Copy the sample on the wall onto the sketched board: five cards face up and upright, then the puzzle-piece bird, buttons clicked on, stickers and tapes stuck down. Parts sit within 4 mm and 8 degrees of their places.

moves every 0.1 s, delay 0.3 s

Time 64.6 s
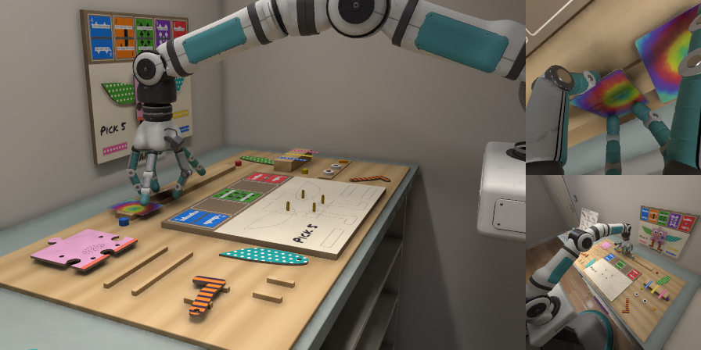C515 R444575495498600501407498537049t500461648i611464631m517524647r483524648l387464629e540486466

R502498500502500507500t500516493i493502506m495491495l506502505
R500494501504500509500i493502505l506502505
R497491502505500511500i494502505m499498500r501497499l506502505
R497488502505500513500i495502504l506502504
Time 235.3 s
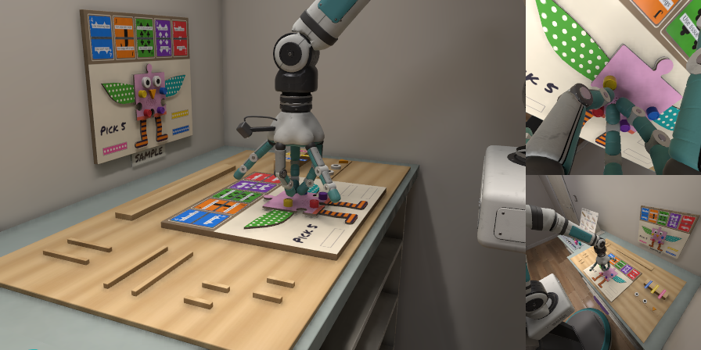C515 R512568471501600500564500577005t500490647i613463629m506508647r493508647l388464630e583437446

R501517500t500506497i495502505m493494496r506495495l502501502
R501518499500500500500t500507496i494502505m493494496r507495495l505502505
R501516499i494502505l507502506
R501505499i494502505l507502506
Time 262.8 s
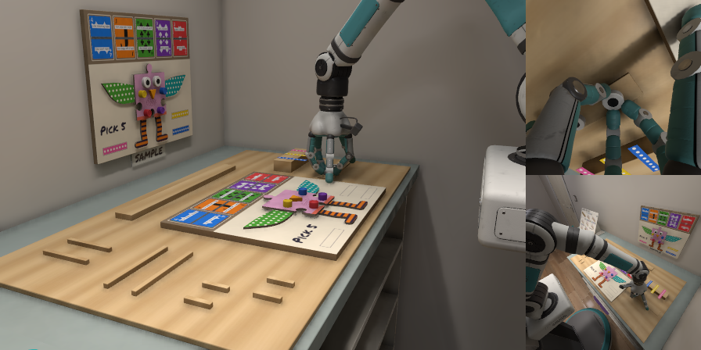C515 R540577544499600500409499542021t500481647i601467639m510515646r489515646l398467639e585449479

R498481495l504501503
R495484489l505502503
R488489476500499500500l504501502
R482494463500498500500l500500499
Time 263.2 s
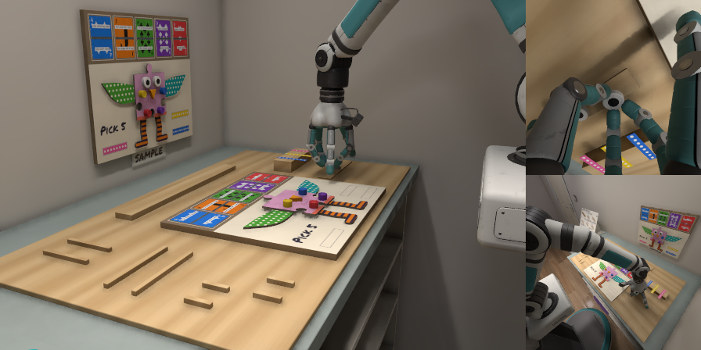C515 R540570543500600500409500542021t500482646i596469642m510515646r489515646l401468640e587446475

R478497454500498500500l502501501
R475498449499498500500l504501502
R474499447499498500500
R475500448500498501500
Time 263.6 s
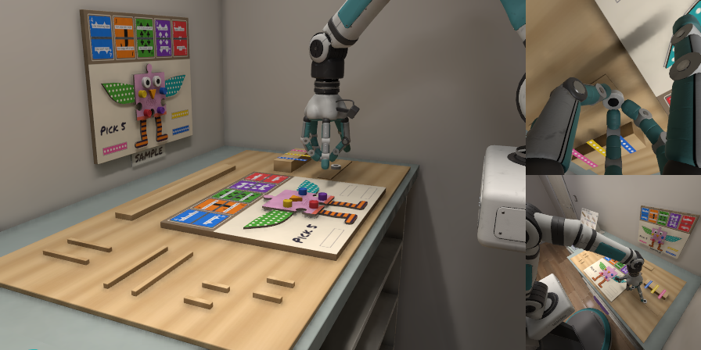C515 R534566531500600500408500540021t500482646i595469643m511515646r489515646l404469642e586442467

R475500448500497501500m495494496l503501501
R475500449499497500500
R477500453499498500500
R481502460
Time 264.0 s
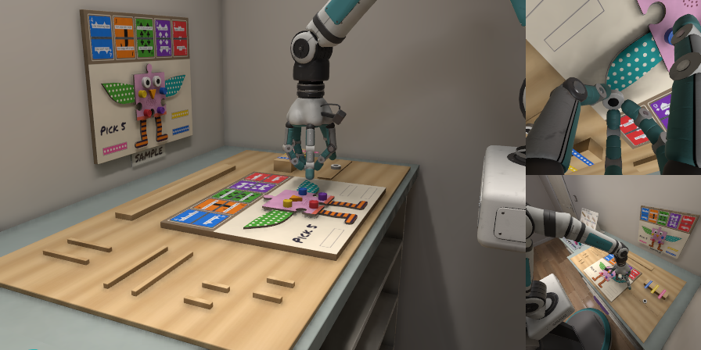C515 R522566508500600501407500537021t500482646i595469643m510515646r489515646l408470644e584439457

R489508476499499501500
R496513490
R500509498
R501502500
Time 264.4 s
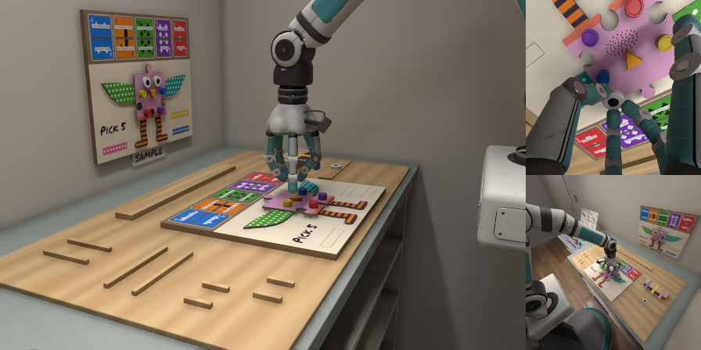C515 R512567488500600501406500534021t500482646i595469643m510515646r489515646l411471645e581439452

hold
hold
hold
hold
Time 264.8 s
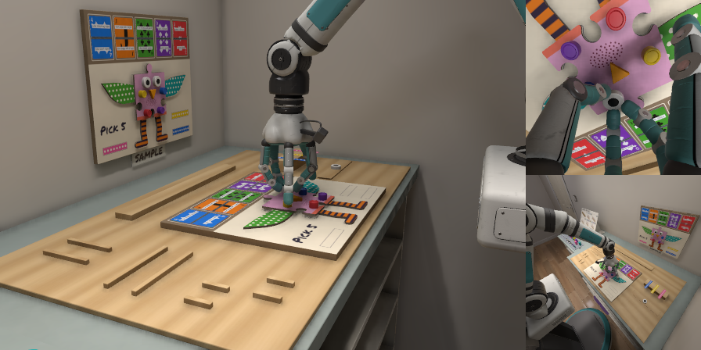C515 R512570487500600500406500534021t500482646i595469643m510515646r489515646l411471645e580440452

R501499501
hold
R501499501
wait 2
R501503501
R501506501501500500500
R501506501
R501504500
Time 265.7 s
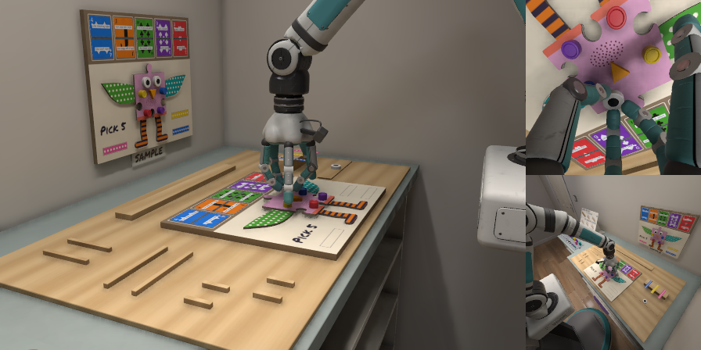C515 R511570487500600500406500534021t500482646i595469643m510515646r489515646l411471645e579440453

R501502500
hold
Rt500507497r506493496
hold
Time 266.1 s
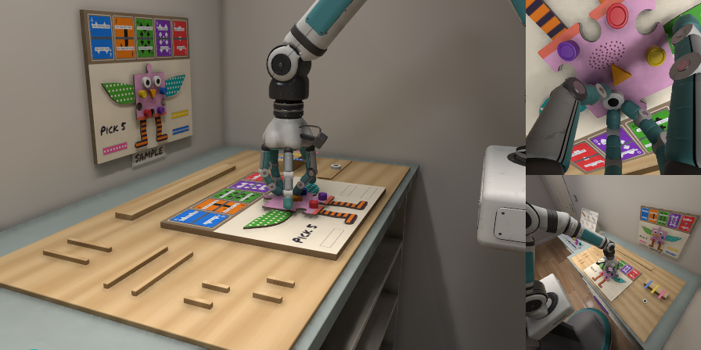C515 R511573487500600501406500534021t500482646i595469643m510515646r489515646l411471645e578441453

Rt500505498m497495497r504495497
Rt500502499m499498499r501498499
Rt500500499m500501500r499500500
Rt500499500r499501500
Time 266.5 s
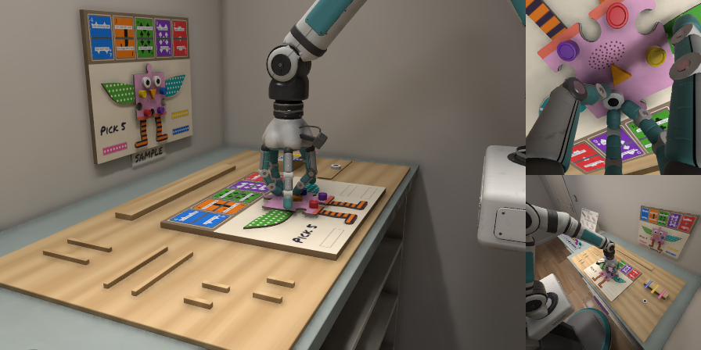C515 R511573487500600501406500534021t500481647i595469643m510515646r490515646l411471645e578441453

Rt500499500m500501500
Rt500499500m501501500r499501500
Rt500496500m502503500r498502500
Rr498503500
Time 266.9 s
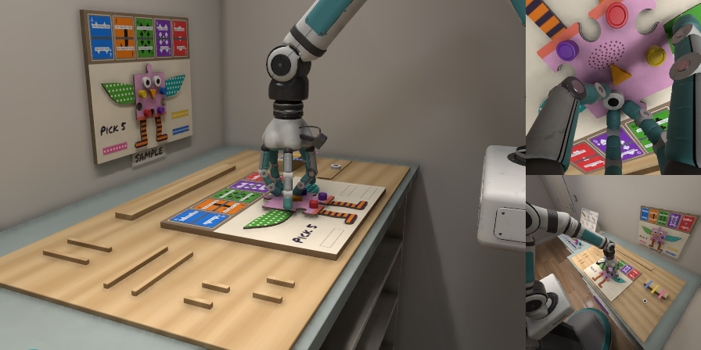C515 R511573487500600501406500534024t500481646i595469643m511517646r488517646l411471645e578441453

Rt500496501m502503500
Rt500496501r498502500
Rr499502500
R501498500m500500501r500501500
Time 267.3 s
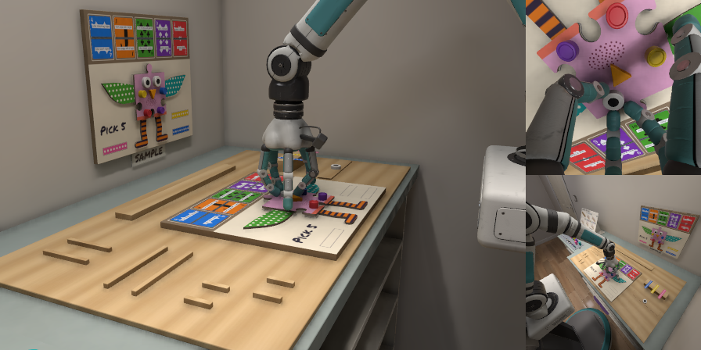C515 R511573487500600501406500534030t500478646i595469643m513520646r486519646l411471645e578441453

R501496500m500499500r501499500
R501488501i503499498l496499498
R501482501t500501500i510497493r500499500l488496493
R501487500i514496490l487496492
Ri513496490m501500501l487496492
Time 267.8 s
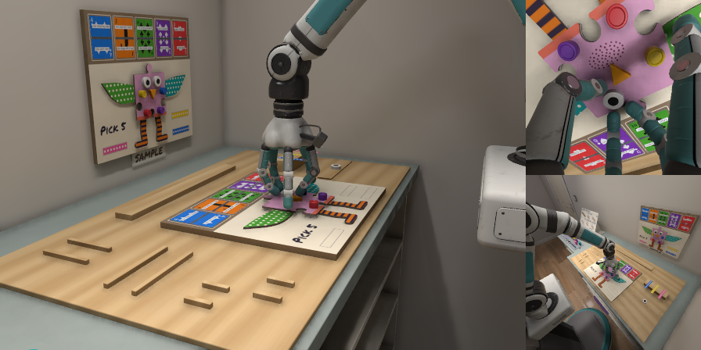C515 R511571487500600501406500534032t500475647i595469643m513519646r487519646l410471645e579440453

Ri509497493l490497493
R501499501i505498495l492497494
R502498501t500499500m501501500r499501501l493498494
R504496505i502499497
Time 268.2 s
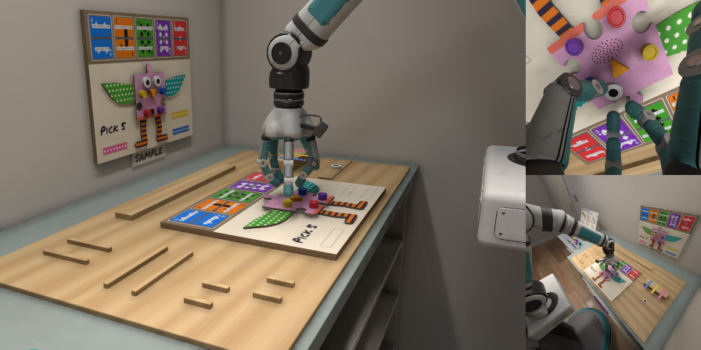C515 R511568487500600501406500534031t500476647i610465632m514519647r486519646l395466635e581439452

R507494511
R513495524500501500500i504499496l498499498
R519498536
R522499544499501500500
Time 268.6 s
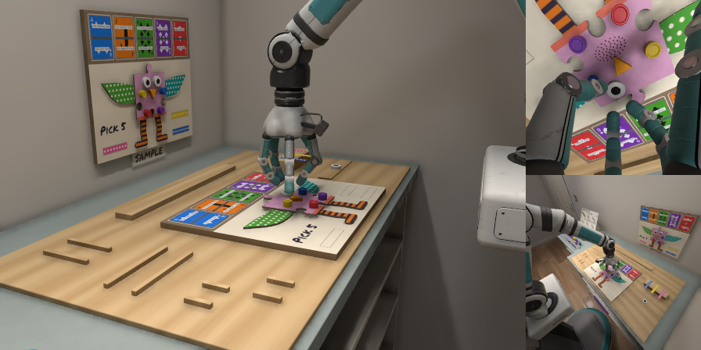C515 R513566490500600501406500534033t500475647i609465633m515520647r486520647l388464630e582439452

R524499546500502500500
R524499547
R524500547500502500500
R525500547
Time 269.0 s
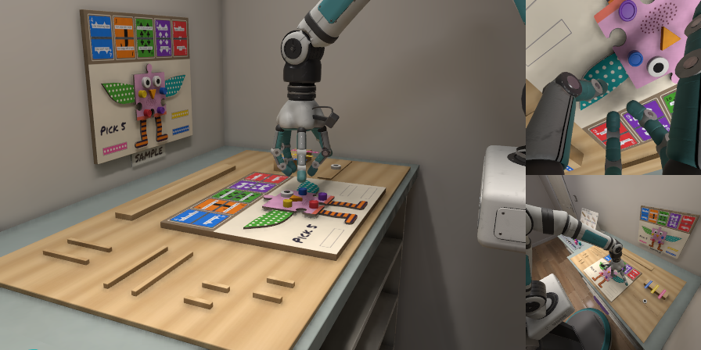C515 R522566508500600500407500536034t500475647i609465633m515520647r486520647l387463629e584440459

R525499547501502499500
R524499547
R523499546501501500500
R524499546500502500500
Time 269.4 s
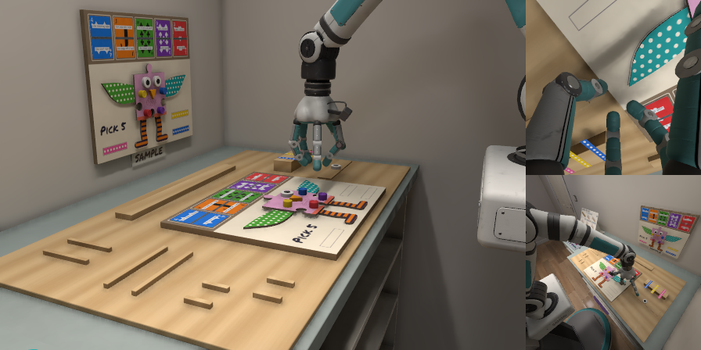C515 R532566529500600499408500539034t500475647i609465633m515520647r486520647l387463629e586442468

R524499545500502500500
R521501539
R516504531501501500500
R509508518
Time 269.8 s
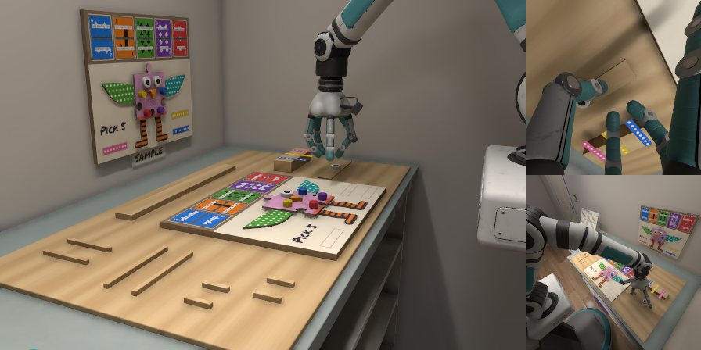C515 R543566550500600499409500541034t500475647i609465633m515520647r486520647l387463629e588447478

R504511507
R502507501
R501502500
hold
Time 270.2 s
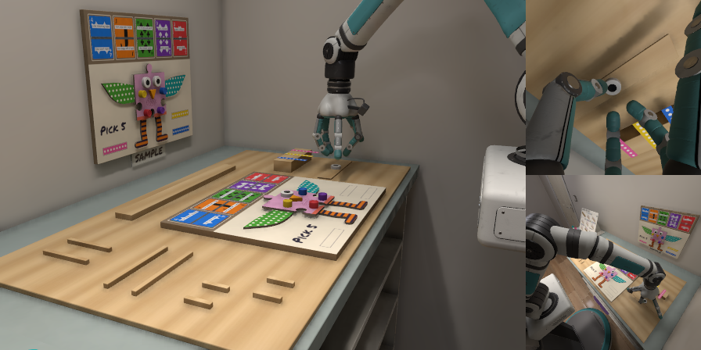C515 R547570559500600499409500541034t500475647i609465633m515520647r486520647l387463629e588451484

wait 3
R500498498
hold
R500499498
hold
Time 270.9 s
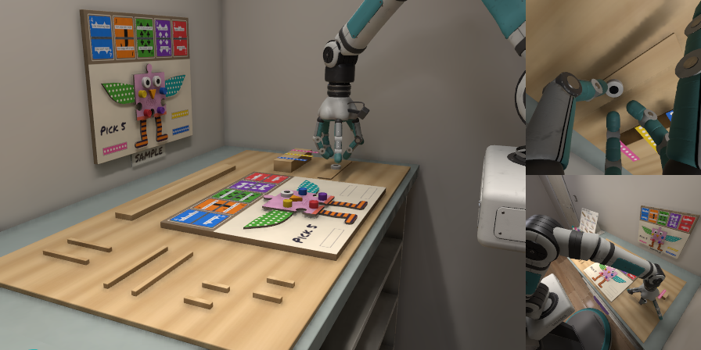C515 R547570559500600500409500541034t500475647i609465633m515520647r486520647l387463629e588451484

hold
hold
R502507499
R502515499500501500500
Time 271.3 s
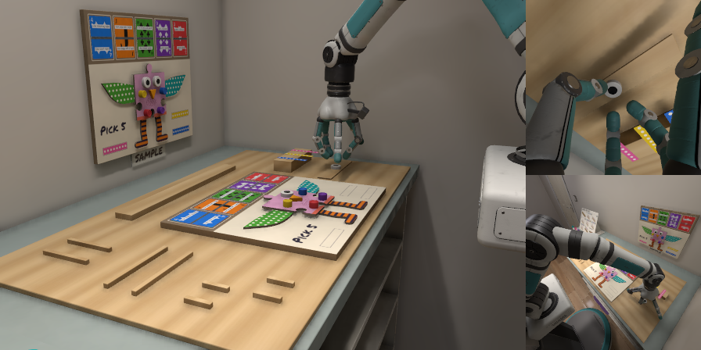C515 R547570559500600500409500541034t500475647i609465633m515520647r486520647l387463629e588451484

R501516500
R501511500
R501505499
hold
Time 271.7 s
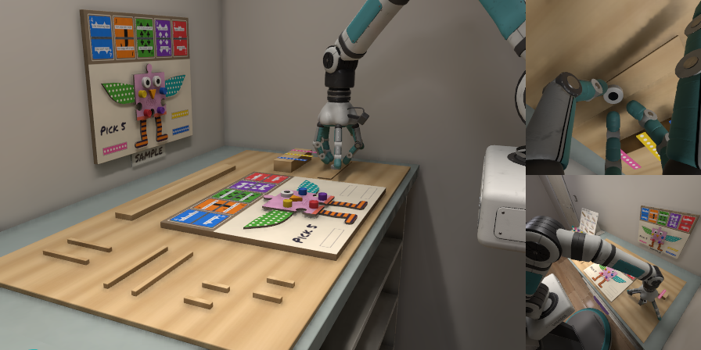C515 R547576559500600500409500542034t500475647i609465633m515520647r486520647l387463629e587453486

Rr500501500
hold
Rt500502500m499498500r502498500
R501501499t500505500m497496500r503496500
R501502499t500505500m497496500r503496500
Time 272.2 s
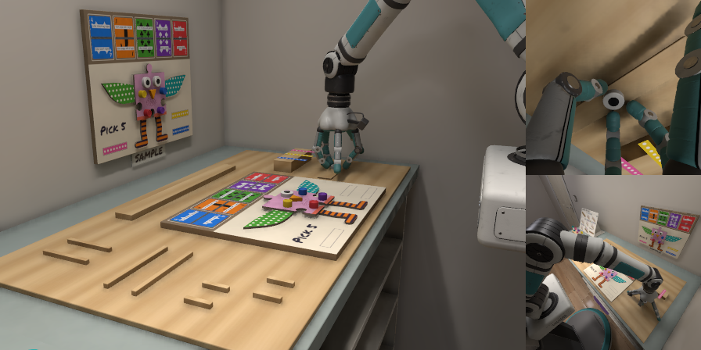C515 R547577559500600500409500542034t500475647i609465633m515520647r485520647l387463629e587454487

R501503499t500505500m496496500r503496500
R501505499t500505500m497496500r503496500
R501506499t500500499m497496500r503496500
R502507499t500502499m499500500r501500500
Rt500506497i503499497m498498498r502498498l501501502
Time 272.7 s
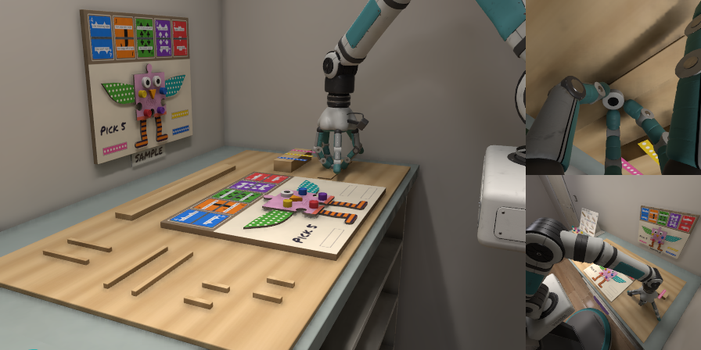C515 R547577559500600500409499542024t500480647i609465633m512516647r488516647l387463629e587454487

Rt500511495i500499500m496497497r503497497l504502504
Rt500512495i497501503m495495497r504495497l506502505
Ri495502504l506502505
Rt500510495i494502505m496494497l506502505
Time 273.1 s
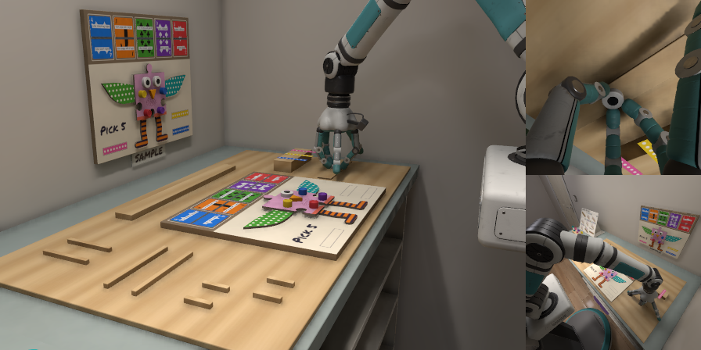C515 R547577559499600500409499542021t500480647i609465633m511515646r490514646l388464630e587454487

Ri495502504r503494497l506502505
R501505498i495502504l506502504
R501497498i497501502l506502504
R501488499l507502504
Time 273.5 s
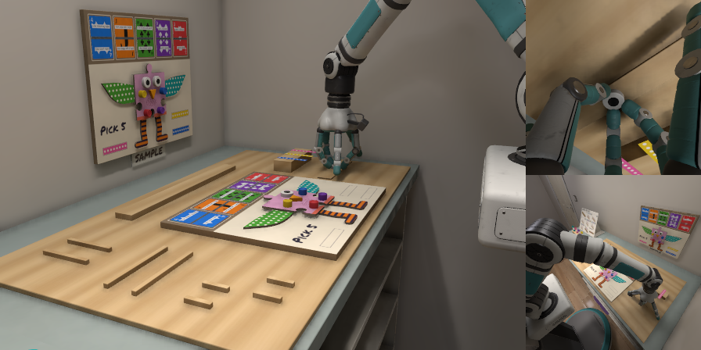C515 R547577559499600500409499542021t500481647i603467638m511515646r490515646l396466636e587454487

R501480499500499500500l507502504
R500478497500498500500l507502504
R499481494500496500500m496493497l507502504
R495485489500491500500
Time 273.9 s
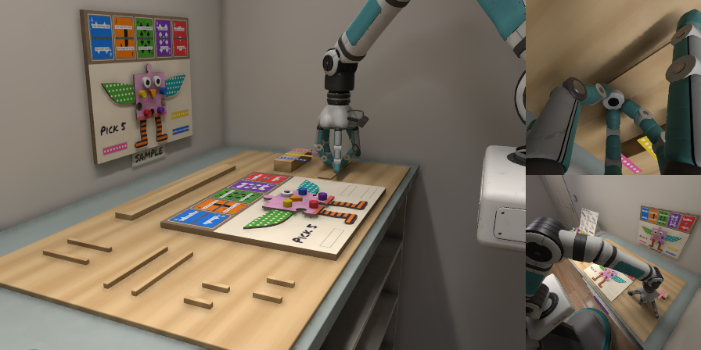C515 R547573559500600500409500542021t500482646i597469642m511515646r489515646l404469641e588452485

R488490475500479500500
R482493461500467500500
R478496452500460500500
R476498449500456500500
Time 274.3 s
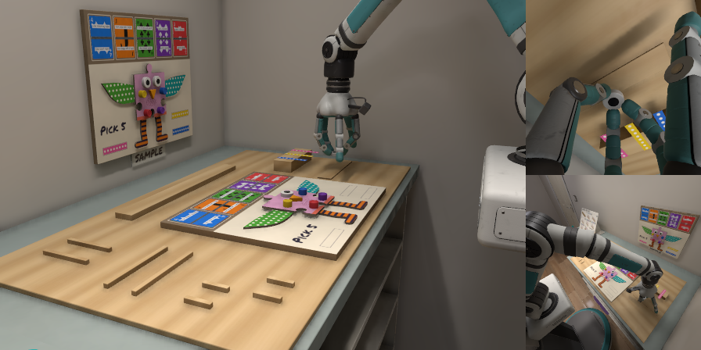C515 R544567553500600500403500525021t500482646i597469642m511515647r489515646l410471645e588448480

R475500447500454500500
R475500447500454500500
R475499447499455500500
R475499447499455500500
